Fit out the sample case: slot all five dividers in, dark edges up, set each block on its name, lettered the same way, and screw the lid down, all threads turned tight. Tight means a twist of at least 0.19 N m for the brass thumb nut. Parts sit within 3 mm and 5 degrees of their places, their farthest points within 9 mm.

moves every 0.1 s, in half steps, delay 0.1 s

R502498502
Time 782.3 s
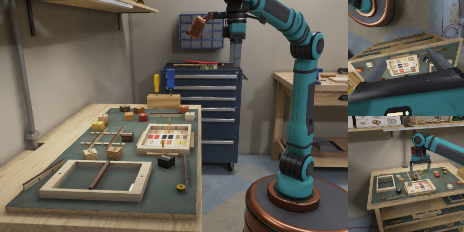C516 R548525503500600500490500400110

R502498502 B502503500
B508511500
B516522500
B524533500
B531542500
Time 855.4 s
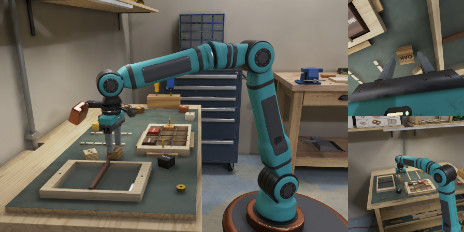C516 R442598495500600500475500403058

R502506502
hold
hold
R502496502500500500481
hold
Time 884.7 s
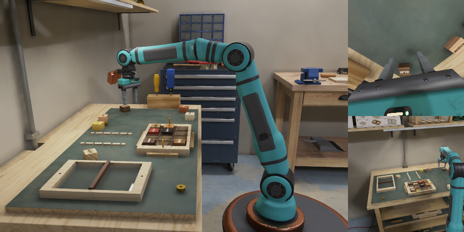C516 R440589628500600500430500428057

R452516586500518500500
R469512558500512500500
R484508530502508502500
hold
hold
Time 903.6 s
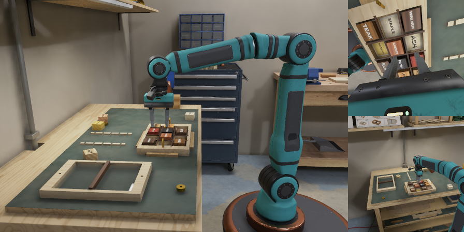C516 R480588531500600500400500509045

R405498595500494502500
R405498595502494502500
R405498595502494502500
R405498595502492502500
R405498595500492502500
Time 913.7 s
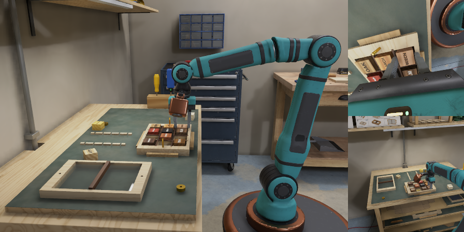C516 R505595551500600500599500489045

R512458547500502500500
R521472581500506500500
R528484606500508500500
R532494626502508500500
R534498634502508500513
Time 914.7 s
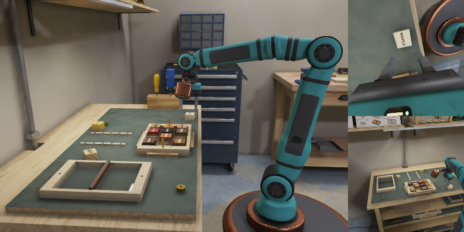C516 R516590593500600499598500480058

R511508543
R506504517
hold
hold
hold
R502510500
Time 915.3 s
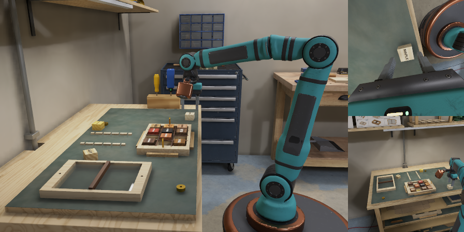C516 R518592601500600500598500478058

R502520500
R502528500
R502528500
R502524498
R502516498
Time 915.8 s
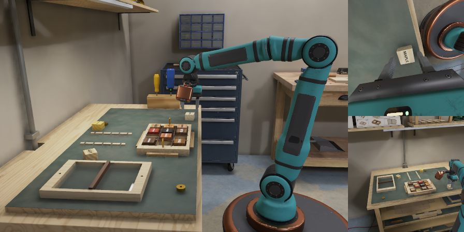C516 R518597601500600500598500478058

hold
R502500500
hold
R502498500500500500481
hold
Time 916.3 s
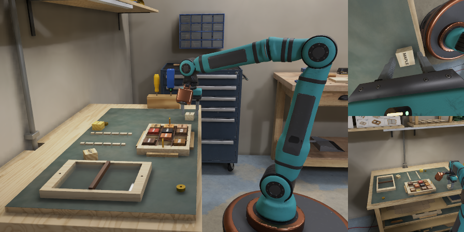C516 R518599601500600500598500478058

hold
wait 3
R502482500
R502464498
R498434488500510500500
R494418473500524500500
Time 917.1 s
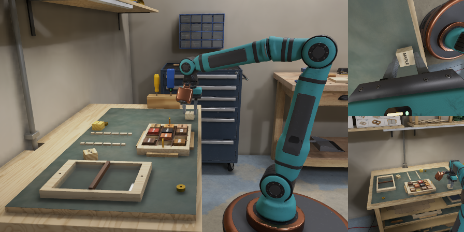C516 R518596601500600500598500478041

R485426446500550500500
R475450419500574500500
R469478400500592500500
R466492395500600500500
R467498392500602500500
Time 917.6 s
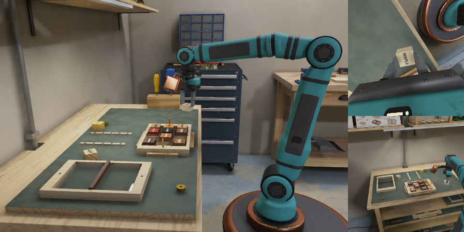C516 R513584586500600500577500436041

R465498391500602502500
R465500389500602502500
R465500389500604502500
R464500387498606500500
R464498387498606500500
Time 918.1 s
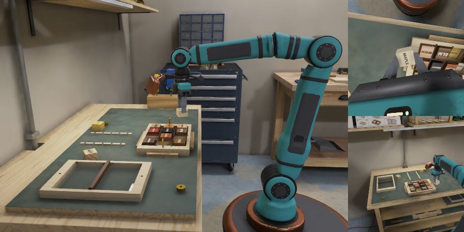C516 R506584565500600501517501401041

R464498387498606502500
R466498387500606502500
R464500387500606502500
R464500387498606500500
R464500387498608500500
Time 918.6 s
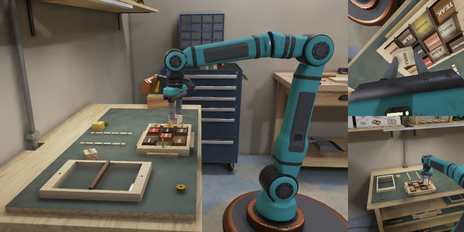C516 R496584538500600501434501425041

R464504387498608500500
R465508389500606500500
R469514398500596500500
R475518417498578500500
R485514448498552500500
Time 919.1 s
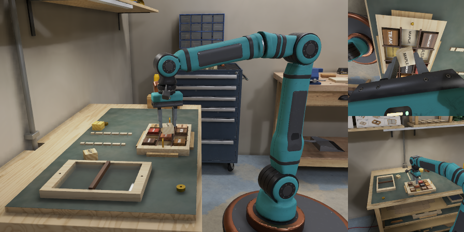C516 R489585516500600501401500487041

R493508475498526500500
hold
hold
hold
hold
R502498500
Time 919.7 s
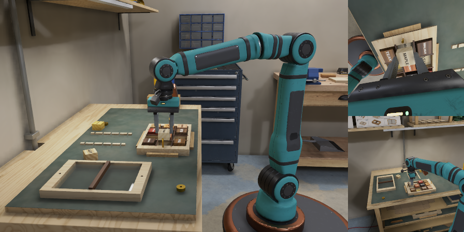C516 R487588509500600500401500510041

R502498502
hold
hold
R502498502500502500500
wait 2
R500504500
R500512500
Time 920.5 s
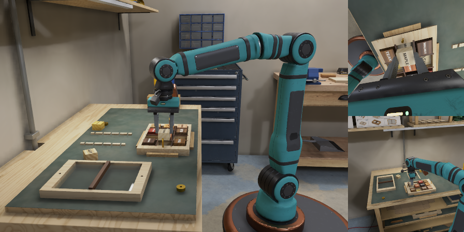C516 R487588509500600500401500511041

R500526500
R502534500
R502536500
R502532500
R502524502
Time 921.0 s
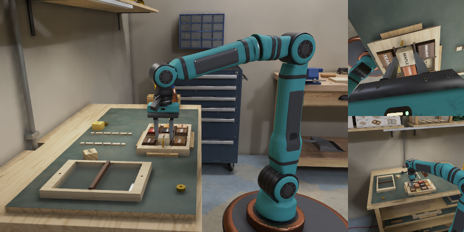C516 R486594509500600500401500511041

R502514502
R502506502
R502502502500500500504
hold
hold
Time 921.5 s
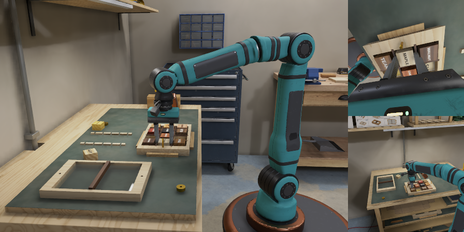C516 R486597509500600500401500511045

hold
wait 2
R502482500
R498468498
R487452497500496500500
R468450492500490500500
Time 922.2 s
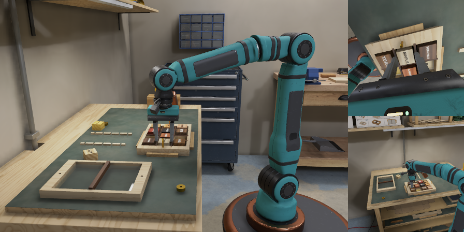C516 R486593509500600500401500511045

R437464482500482500500
R409480474500476500500
R390496470500472500500
R383498467500470500512
R381498468498470500500
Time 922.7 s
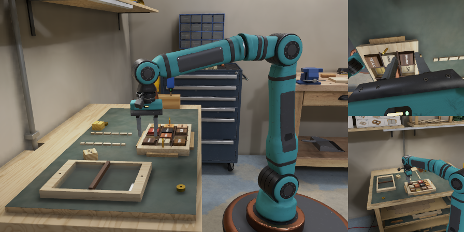C516 R466589504501600501400501493053

R380498466498468502500
R379498468498468502500
R379500468500468502500
R379502468500470500500
R383508467500470500500
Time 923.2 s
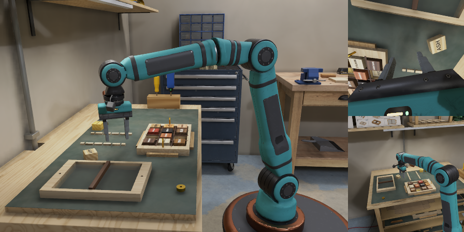C516 R442589497501600500404501471057

R396512471498474502500
R415514477498478502500
R444510487498486502500
R470506494
hold
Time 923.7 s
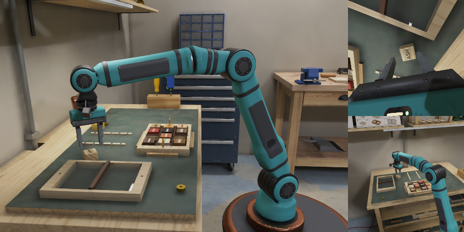C516 R422592492500600500410501455057

hold
hold
hold
R502508500
R502518500
R502528500
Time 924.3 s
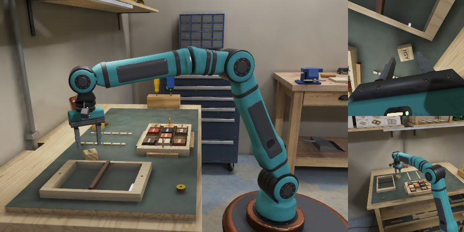C516 R422592491500600500411500455057

R502528502
R502522502
R502514502
hold
hold
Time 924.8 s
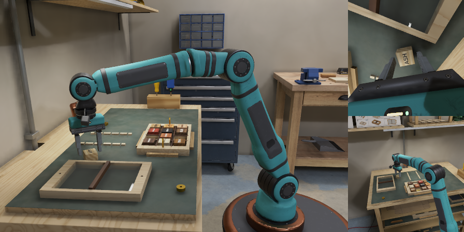C516 R422599491500600500411500455057

hold
R502498502500500500482
hold
hold
hold
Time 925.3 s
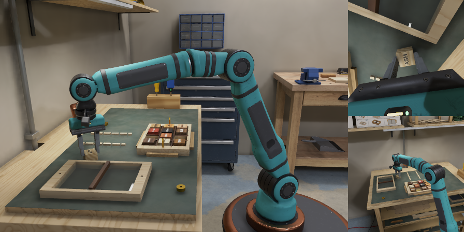C516 R422599491500600500411500455041

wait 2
R502482502500500500497
R503464504500498500500
R508436507500490500500
R517420513500478500500
R535430523500454500500
R552450534500430500500
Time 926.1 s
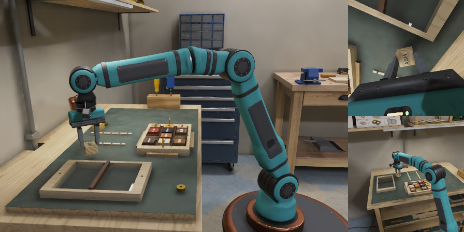C516 R423589492500600500414500448041

R566476543500410500500
R574488550498400500500
R578496551498394500500
R578496553498394500500
R578496551500392500500
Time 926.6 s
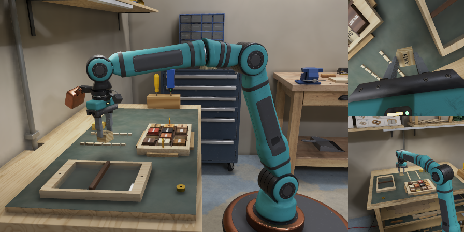C516 R438585502500600500468500405041

R578496551500392500500
R578498551500392500500
R578498551500394500500
R578496551500394500500
R576496552500394500500
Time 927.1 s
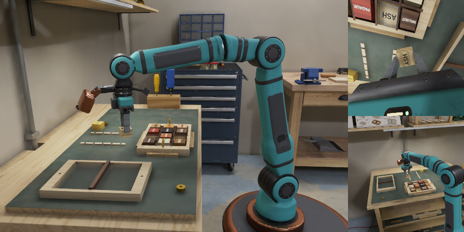C516 R454585512500600500548500412041

R576500552500392500500
R574506550500396500500
R568510543500406498500
R557512537500422498500
R538510525500448498500
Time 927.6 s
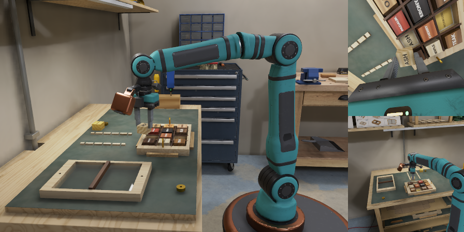C516 R469586522499600500594501465041

R521506514500472500500
R509502504500490500500
hold
hold
hold
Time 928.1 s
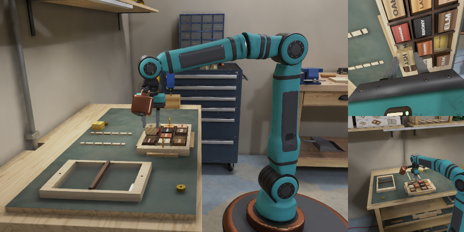C516 R474588525500600500599500489041

R502504502
R502514502
R502526502
R502534502
R502536502
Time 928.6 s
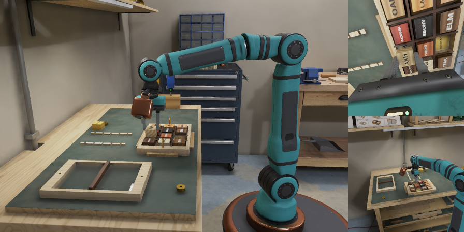C516 R474592525500600500599500489041

R502534502
R502524500
R502514500
R502506500
R502502502500500500504
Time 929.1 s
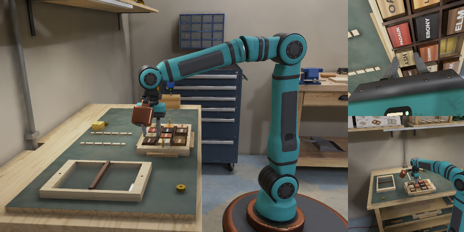C516 R474597525500600500599500489041

hold
hold
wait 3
R502482500
R500468502
R490450510
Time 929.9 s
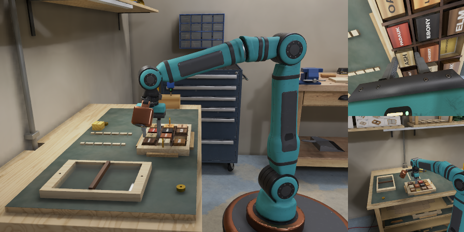C516 R474597525500600500599500489045

R474448522
R447460540500502500500
R426478554
R410492568500504500500
R403498573500504500513
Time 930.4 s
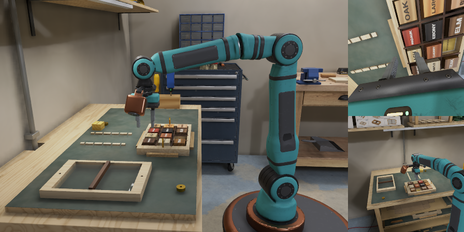C516 R466588531500600500599500488045

R399498576
R399498574500504502500
R399498576500504502500
R401498576500506502500
R399500576
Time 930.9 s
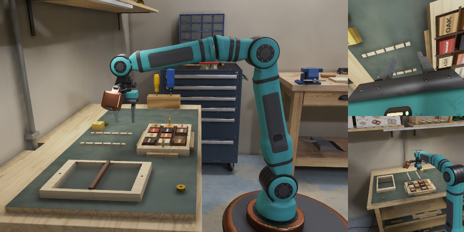C516 R444588547500600499599500485058

R399500574502504500500
R399504574502504500500
R403510571
R413514565500504502500
R429516554
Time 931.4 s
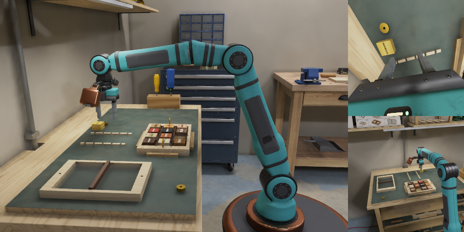C516 R419590565501600500598499482058

R454512534
R477506519
R493502506
hold
hold
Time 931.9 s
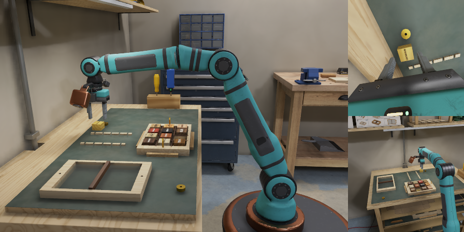C516 R411592571500600500598500480058

hold
hold
hold
R502496498
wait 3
R502508500
R504518499
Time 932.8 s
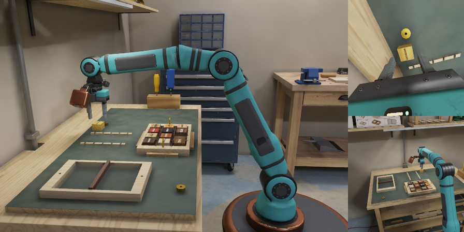C516 R411592571500600500598500480058

R504528499
R502528500
R502522500
R502516500
hold
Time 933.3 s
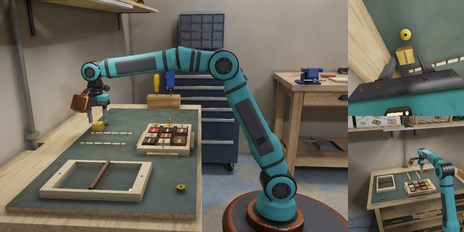C516 R411598571500600500598500480058

hold
hold
R502496500500502500481
hold
hold
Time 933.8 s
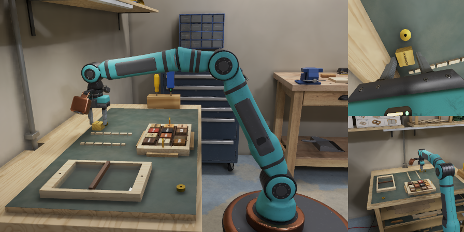C516 R411599571500600500598500480041

hold
hold
R502498500500500500497
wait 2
R502482500
R504462499
R513432495500510500500
R528416486500524500500
R555426470500552500500
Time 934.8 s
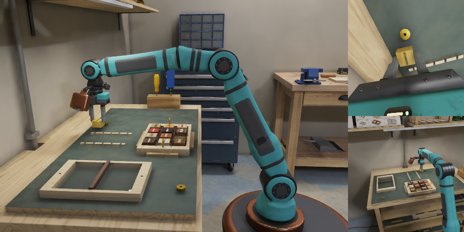C516 R412592571500600500597500477041

R583450456500576500500
R603476446500596500500
R614488441500606500500
R618496437500610500500
R618498437500612500500
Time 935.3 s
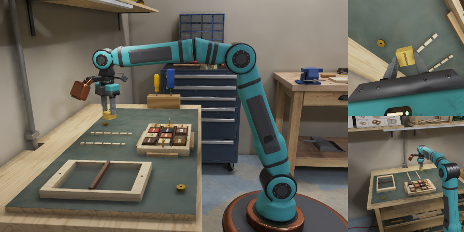C516 R429583562500600500571500430041

R618498437500612500500
R618496439500612500500
R620496438500612500500
R618496439500612500500
R618498439500612500500
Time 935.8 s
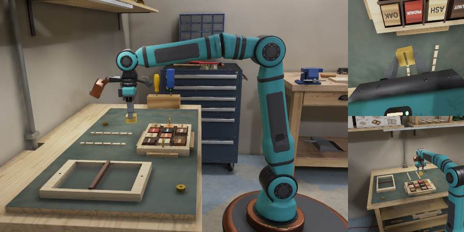C516 R454584548500600500493500400041

R618498439500612498500
R618496439500612498500
R618498439500612498500
R618502437500612500500
R616508439500610500500
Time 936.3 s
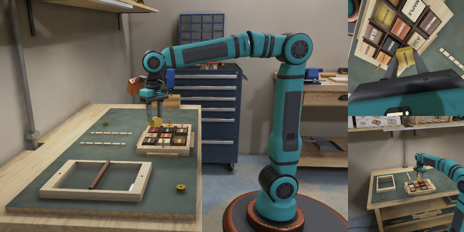C516 R482584533500600500415500447041

R605512445500598498500
R589514455500582498500
R559512469500556498500
R531508483500532498500
R511504494
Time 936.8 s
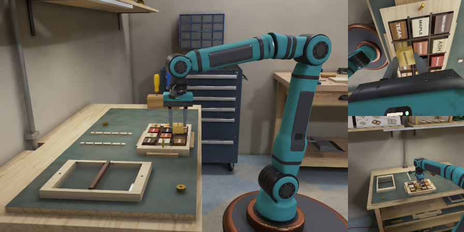C516 R501587523499600500400499506041

R504500497
hold
hold
hold
R502506500
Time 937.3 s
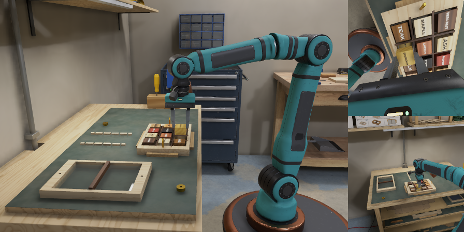C516 R502587522500600500401500511041

R502514500
R502526500
R500534500
R500538502
R502534502
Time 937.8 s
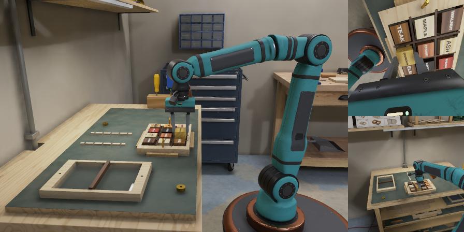C516 R502592522500600500401500511041

R502524502
R502516500
R502506500
R502502500500500500504
hold
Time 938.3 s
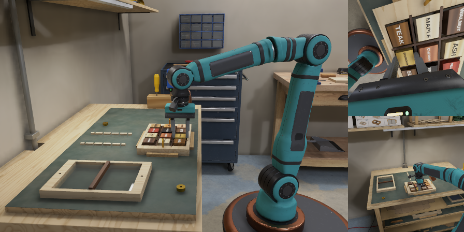C516 R502597522500600500401500511041

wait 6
R502498502
hold
hold
R502480502
R500462498
R489440488
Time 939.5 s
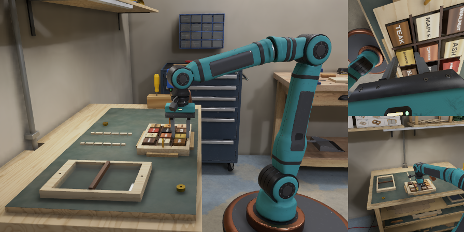C516 R502595522500600500401500511045

R478434472
R454450446
R435472424
R420492408
R414498401500500500487
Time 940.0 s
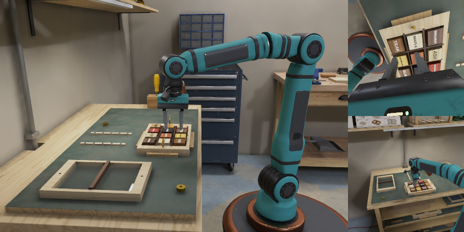C516 R492586510501600500401500511045

R414498400
R413498398
R413500398
R413500398
R414498400
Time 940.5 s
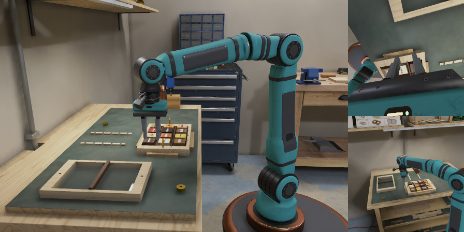C516 R472586488501600501401501511032

R412498400
R412500400
R412504400
R414512401
R416518403
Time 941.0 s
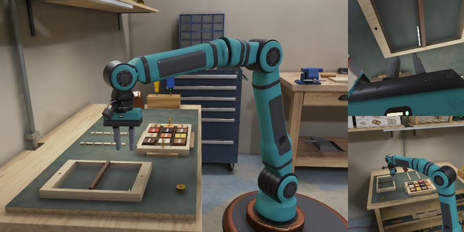C516 R452587465501600501401501511032

R425524414
R438526427498502502500
R460520455
R481510477
R494502493
